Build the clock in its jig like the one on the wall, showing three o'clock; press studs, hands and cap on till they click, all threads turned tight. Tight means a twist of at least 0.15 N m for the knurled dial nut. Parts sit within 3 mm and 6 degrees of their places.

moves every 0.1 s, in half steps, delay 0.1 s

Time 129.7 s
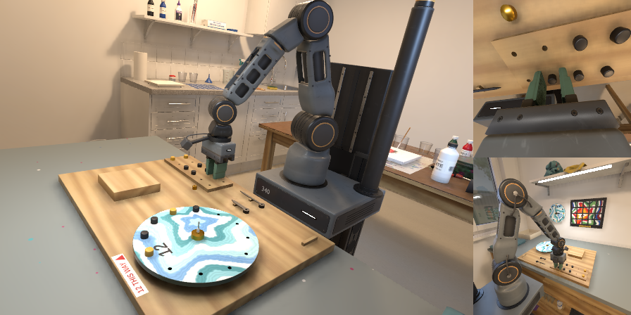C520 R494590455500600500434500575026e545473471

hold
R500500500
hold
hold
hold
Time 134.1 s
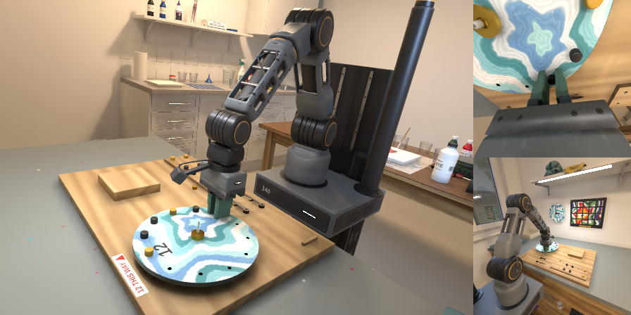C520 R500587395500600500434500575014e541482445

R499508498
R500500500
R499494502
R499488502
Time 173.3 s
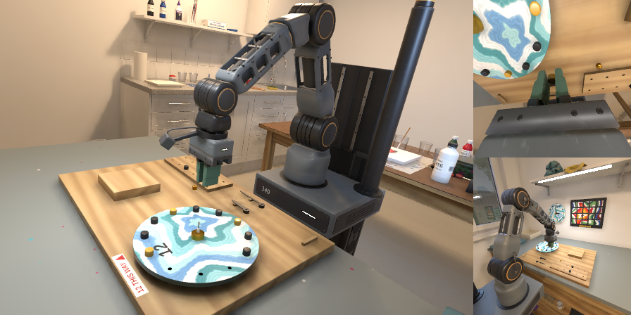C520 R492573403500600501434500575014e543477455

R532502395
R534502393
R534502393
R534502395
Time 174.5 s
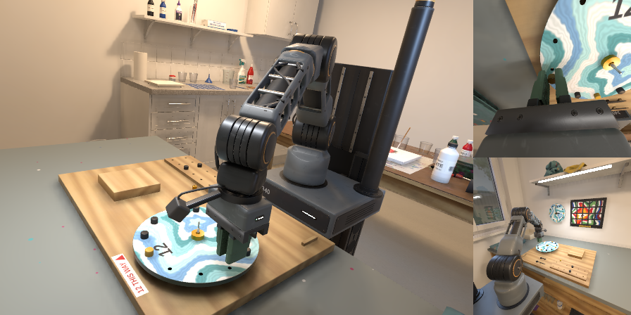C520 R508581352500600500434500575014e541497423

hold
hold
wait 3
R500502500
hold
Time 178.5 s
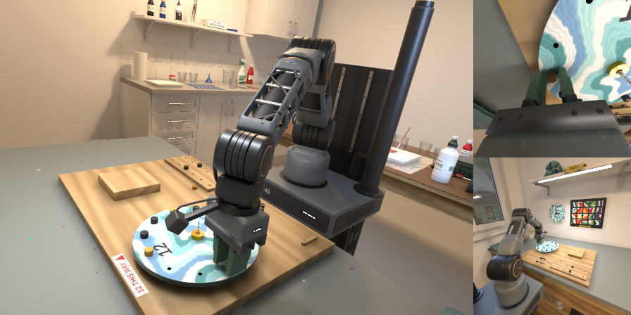C520 R508584352501600500434500575026e540498423

R473456580
R466474597
R465488600502500501500
R465496600
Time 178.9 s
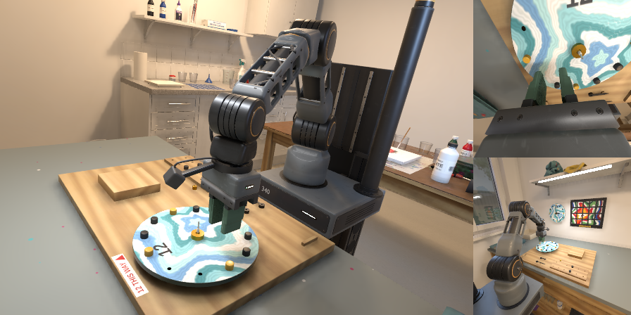C520 R503574367500600499434501575026e541488434

R465498602
R464500604
R465502602
R465502602
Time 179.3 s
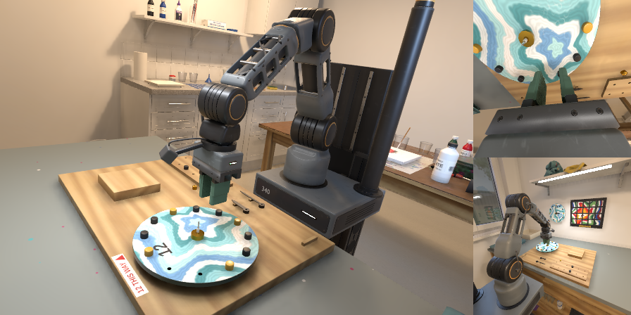C520 R495573389500600500434500575026e542481447

R465500602
R463500602
R463500602
R465500602
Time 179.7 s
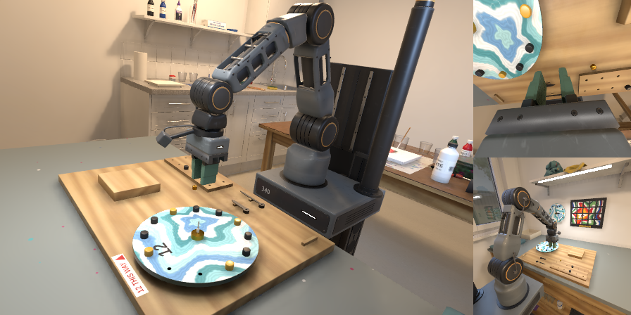C520 R488574412500600500434500575026e543477457

R465500600
R465500602
R462502604
R463504602
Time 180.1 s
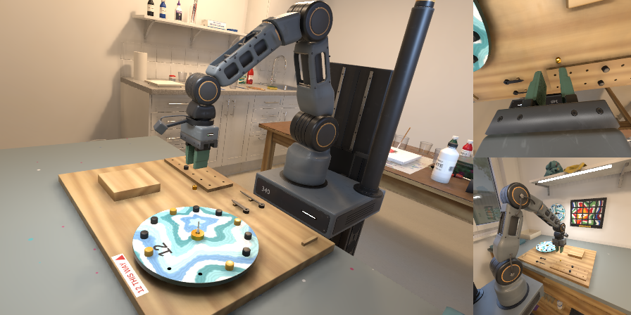C520 R481574434500600500434500575026e543475465

R463508600
R465520594
R470532581
R480538553
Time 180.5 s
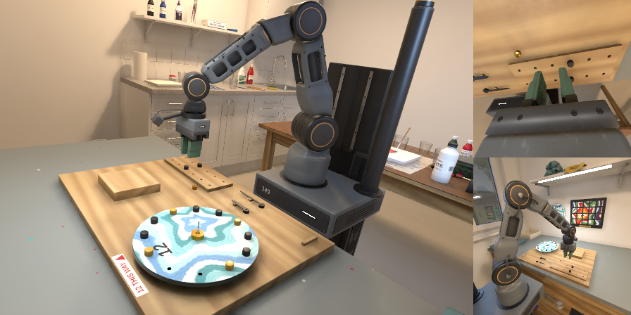C520 R473576455500600500434500575026e540475471

R489540526
R496530507
R498518501499500502500
hold
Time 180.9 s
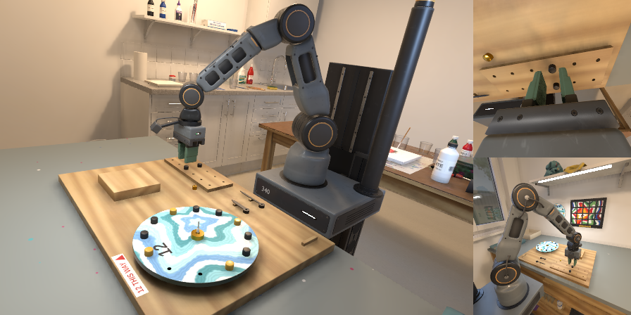C520 R471583463500600500434500575026e534477472

R500502500
hold
hold
R499512498
R499522498501498498500
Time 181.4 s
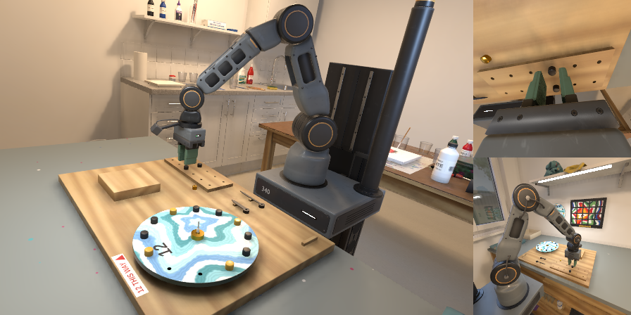C520 R471584463499600500434500575026e534477472

R498524499
R500520500
R500512500
hold
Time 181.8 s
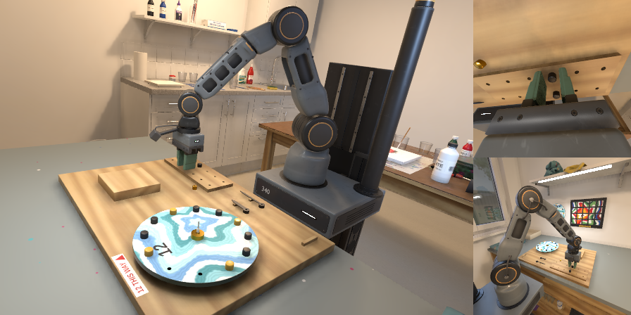C520 R470589463500600500433500574026e530479472

hold
R500500500500500500474
hold
hold
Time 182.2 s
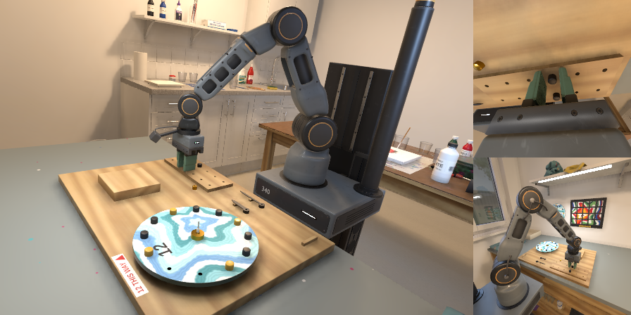C520 R470590463500600500433500574024e530479472

hold
hold
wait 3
R501470498
R502442492
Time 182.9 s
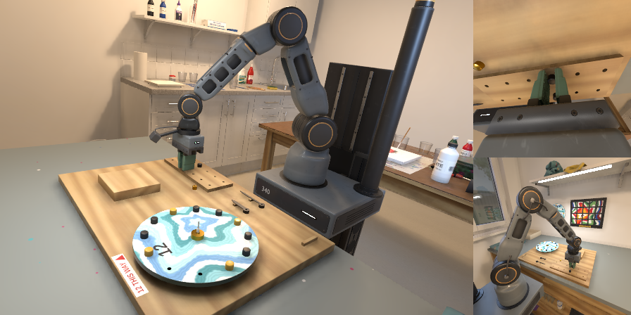C520 R470590463500600500433500574014e530479472

R508426469
R515428444
R519444422
R522468409
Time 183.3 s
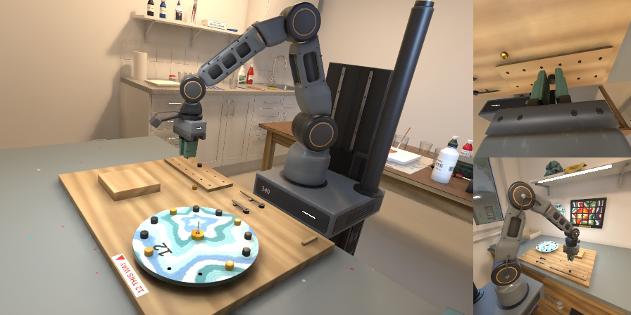C520 R472576456500600500433500574014e539475471

R522488400500500500500
R523496398
R525500399
R525500397
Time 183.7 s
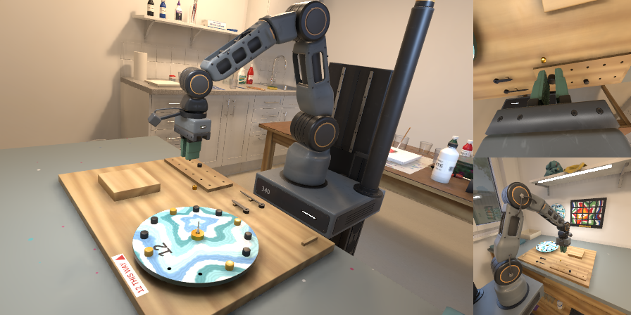C520 R476571435500600501433499574014e542475466

R523502397
R521502396
R523502398
R523500398
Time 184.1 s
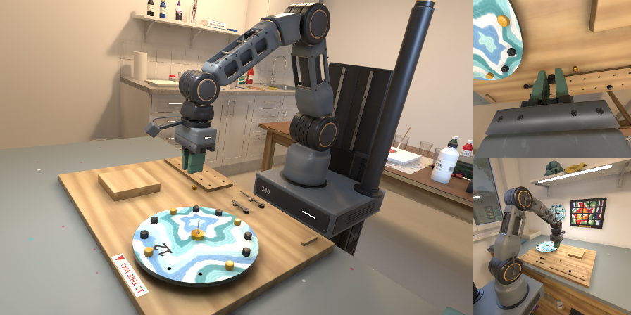C520 R481571413500600501433499574014e540477457

R523500398
R523502397
R523502397
R523500398
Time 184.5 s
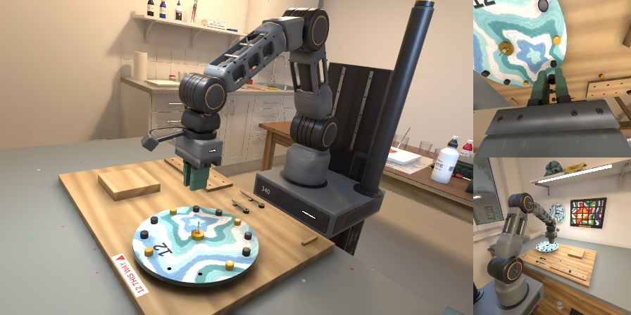C520 R486571391500600501433499574014e538482447

R523500398
R523500397
R523504398
R522510402
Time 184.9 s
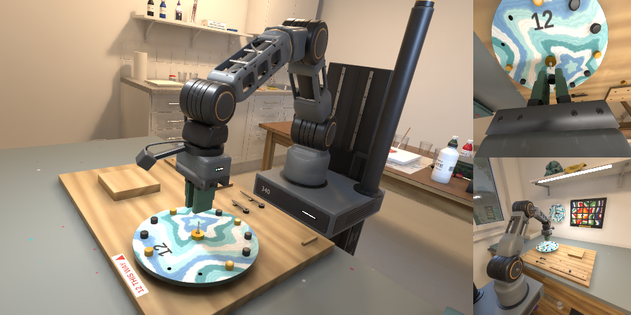C520 R491571369500600501433499574014e536490434

R520524410
R519536422
R511540451
R504536478
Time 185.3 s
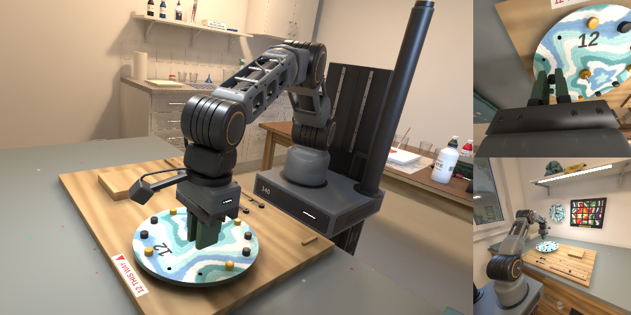C520 R496576349500600501433499574014e535503421

R499528496
R500516500
R500508500
hold
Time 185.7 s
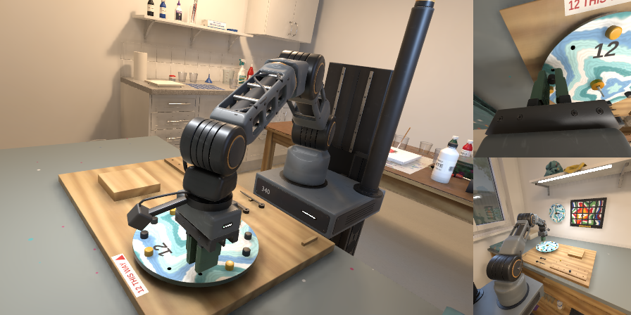C520 R497582346500600500433500574014e535507418

hold
hold
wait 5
R498508501
R498516501
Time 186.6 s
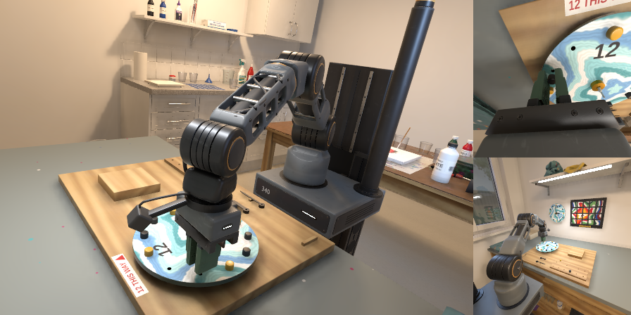C520 R497582346500600500433500574014e535507418

R498520501
R498516501
R499510504
R498504506
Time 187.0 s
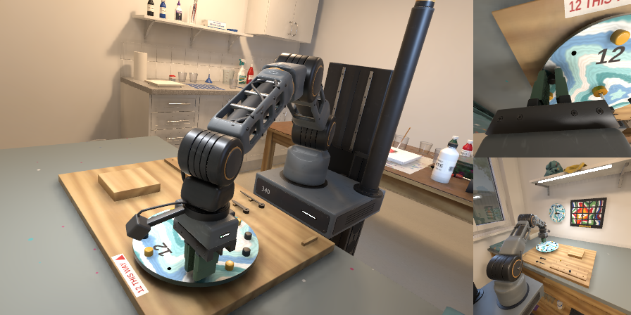C520 R496586347500600500433500574014e534508418

R498506506
R497512503
R499516504
R499520504
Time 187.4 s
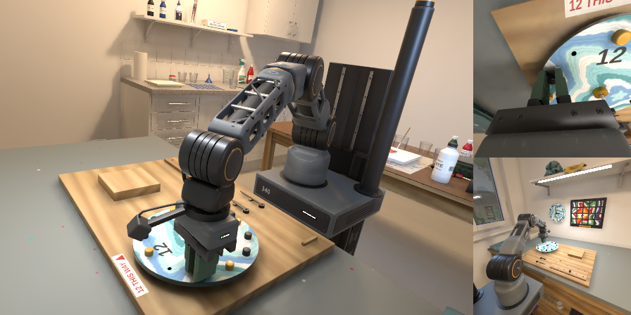C520 R496587347500600499433500574014e534508418

hold
hold
R499510504
R498504499
R498496499
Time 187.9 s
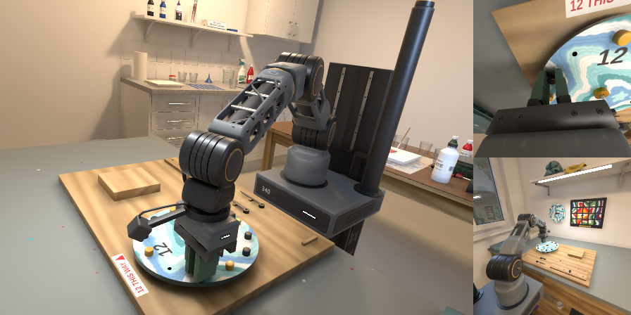C520 R496587347500600499433500574014e534508418

R498490499
hold
hold
hold
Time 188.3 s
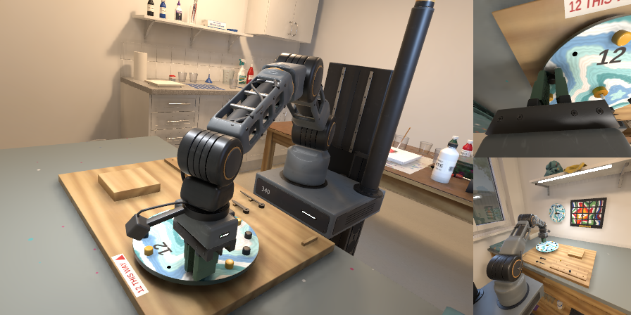C520 R496586347500600500433500574014e534508418

hold
hold
R500500500
R500504500500500500512
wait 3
